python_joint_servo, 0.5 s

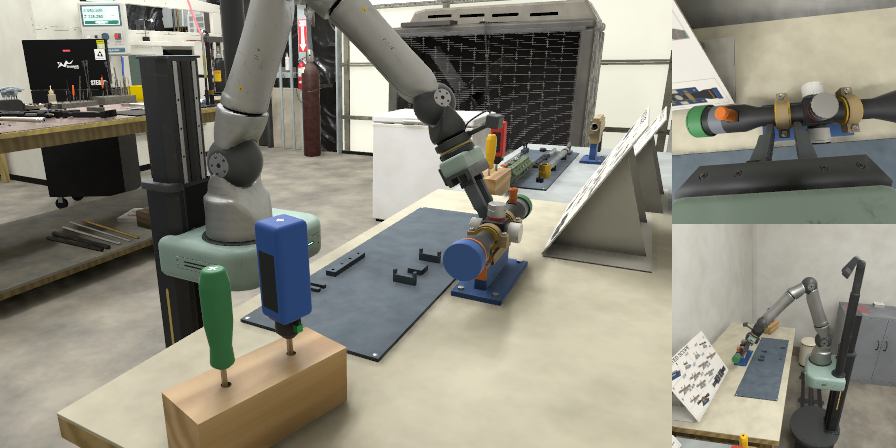R joints -2 15 13 122 -40 17 50, 550 96 103, 51 -1 -86, -1 -100 0, 27. Torso joints 471. Base. Camera 785 -859 378, -48 82 -30, 87 50 -2
arm.servo_j([-0.034, 0.270, 0.234, 2.124, -0.698, 0.304, 0.880])
arm.gripper.move(0.027)
torso.move(0.471)
base.move(0.000, 0.000, 0.000)

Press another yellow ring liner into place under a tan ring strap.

arm.servo_j([0.064, 0.263, 0.338, 2.054, -0.546, 0.411, 0.713])
